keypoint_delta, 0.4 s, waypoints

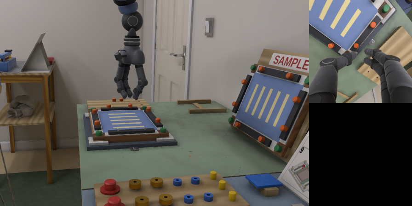R -80 249 1208, 0 100 -1, -76 0 65, 20, tips 0 -22 177, 15 20 178, -15 21 178. Base. Camera 339, 1 23 97, 100 -3 0

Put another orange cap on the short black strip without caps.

R437515650503500499496500504t500499500i500500500m500500500 B500500500
